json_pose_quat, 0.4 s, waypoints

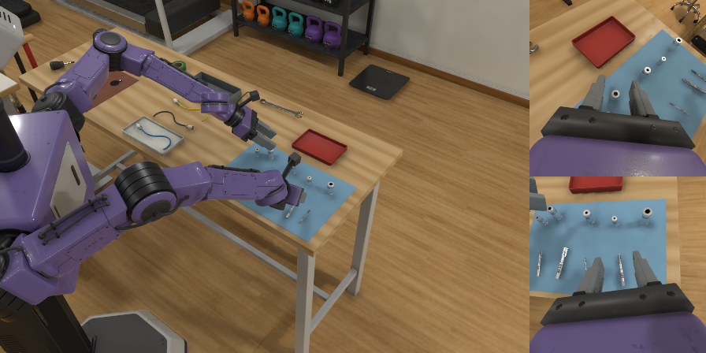R 638 129 64, 37 56 -74, 84 -55 0, 52. L 607 354 73, 74 -10 -66, -14 -99 0, 44. Camera 490 -774 1030, 6 71 -70, 99 -11 -3
{"right": {"position": [0.638, 0.129, 0.064], "rotation": [0.170, -0.821, -0.444, -0.316], "gripper": 0.052}, "left": {"position": [0.607, 0.354, 0.073], "rotation": [0.028, 0.908, -0.065, 0.412], "gripper": 0.044}}

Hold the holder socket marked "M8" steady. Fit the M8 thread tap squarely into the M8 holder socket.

{"right": {"position": [0.642, 0.136, 0.051], "gripper": 0.026}, "left": {"position": [0.602, 0.354, 0.057], "rotation": [0.030, 0.910, -0.065, 0.408], "gripper": 0.031}}
